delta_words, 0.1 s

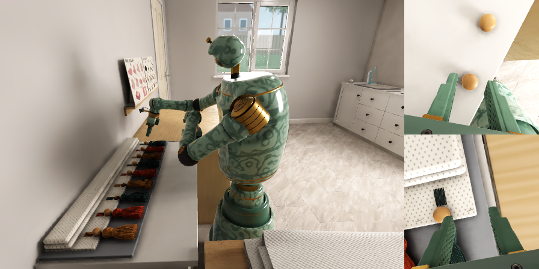R -359 490 1247, -34 94 -1, -4 0 100, 43. L -72 519 1106, -9 94 32, 96 -1 29, 34. Base. Camera 1350, 0 37 93, 100 1 0

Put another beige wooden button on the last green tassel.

R right 0 tipaway 0 L down 7 B500500500
